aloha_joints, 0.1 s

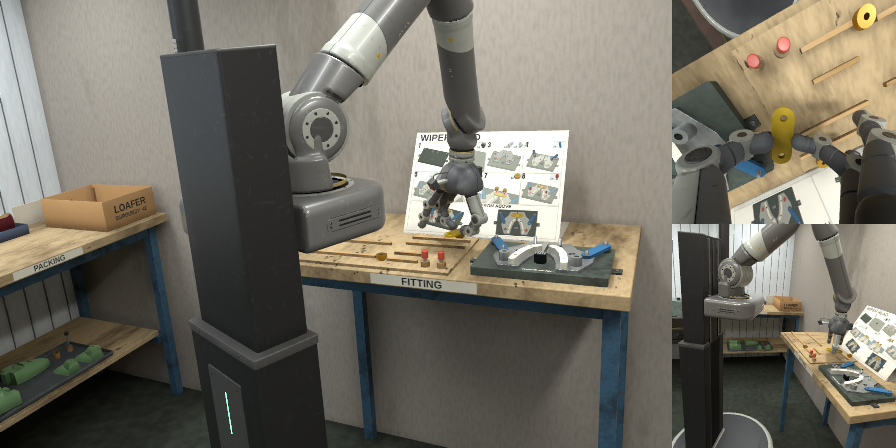R joints 13 41 24 114 -28 32 -68, 549 93 71, 1 11 -99, 11 99 11, 20, tips 0 -24 158, 30 97 175, 0 19 161, -30 100 174. Torso joints 852. Base. Camera -561 -864 523, 59 76 -27, 77 -63 -9
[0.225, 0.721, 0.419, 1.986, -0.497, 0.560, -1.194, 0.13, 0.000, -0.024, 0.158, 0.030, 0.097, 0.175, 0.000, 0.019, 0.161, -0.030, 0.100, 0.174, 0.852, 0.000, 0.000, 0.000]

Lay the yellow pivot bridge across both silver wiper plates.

[0.180, 0.691, 0.348, 1.996, -0.411, 0.520, -0.978, 0.03, 0.000, -0.012, 0.153, 0.030, 0.094, 0.176, 0.000, 0.000, 0.151, -0.030, 0.097, 0.175, 0.852, 0.000, 0.000, 0.000]
